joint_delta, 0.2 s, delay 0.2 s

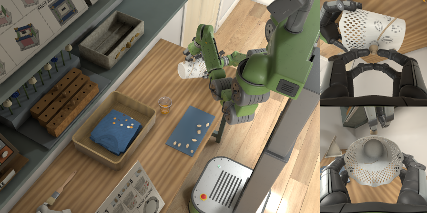R joints 50 -10 51 12 138 -135 11, 437 -246 161, 57 81 14, 81 -58 5, 112, tips 18 -65 147, 18 64 147, -18 64 147, -18 -62 147. L joints -47 9 54 49 33 -112 -42, 482 -216 242, 27 -21 -94, 57 82 -2, 14, tips 19 15 131, 18 -16 131, -18 -6 130, -18 6 129. Torso joints 825. Base. Camera -22 1138 1606, 28 -55 -78, -87 -49 3

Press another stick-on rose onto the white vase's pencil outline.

R500501499499502498500485t499529503i501460501m501459501r501537501 L501496488502491519491486t500492495i500514492m500510494r500490494 B500500500
